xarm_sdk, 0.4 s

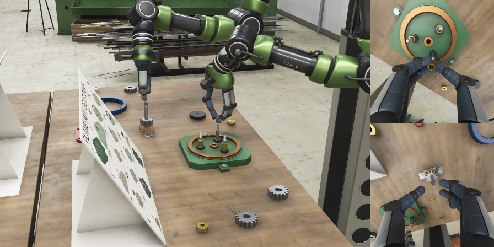R 577 -33 137, 0 -9 -100, -5 -100 9, 28, tips 0 -23 146, 12 22 147, -12 22 147. L 365 94 104, -1 1 -100, 69 -73 -1, 6, tips 0 14 145, 12 -9 146, -12 -10 147. Base. Camera 566 1309 622, -8 -91 -41, -100 8 0
right.set_servo_cartesian([577.2, -33.1, 136.6, 175.1, 0.0, -2.6])
right.set_gripper_position(187)
right.move_thumb(0.0, -23.0, 145.6)
right.move_index(11.5, 21.9, 146.6)
right.move_middle(-11.5, 21.8, 146.9)
left.set_servo_cartesian([365.3, 93.8, 104.1, -179.3, 0.1, 43.4])
left.set_gripper_position(42)
left.move_thumb(0.0, 13.6, 145.0)
left.move_index(11.5, -8.9, 146.3)
left.move_middle(-11.5, -10.5, 146.7)
base.move(0.0, 0.0, 0.0)

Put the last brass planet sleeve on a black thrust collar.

right.set_servo_cartesian([576.2, -32.8, 137.2, 175.0, -0.1, -2.6])
right.set_gripper_position(186)
right.move_thumb(0.0, -22.7, 145.5)
right.move_index(11.5, 22.4, 146.5)
right.move_middle(-11.5, 22.7, 146.9)
left.set_servo_cartesian([365.8, 88.0, 102.6, -180.0, 0.2, 43.4])
left.set_gripper_position(0)
left.move_thumb(0.0, 8.5, 143.3)
left.move_index(11.5, -5.0, 144.6)
left.move_middle(-11.5, -5.7, 144.9)
base.move(-0.1, -0.2, 0.0)
